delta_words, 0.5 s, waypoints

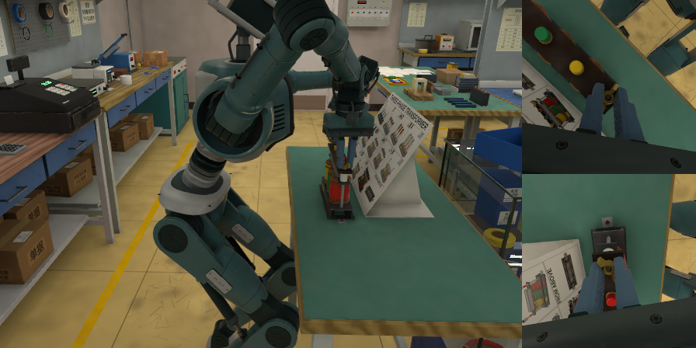R 207 375 1006, 0 100 0, -99 0 -11, 13. L 212 372 1200, -38 90 -23, -52 0 86, 13. Base. Camera 525, 0 37 93, 100 0 0

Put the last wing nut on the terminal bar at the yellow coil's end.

R right 0 cw 28 close 5 L down 1 tipaway 0 close 4 B500500500
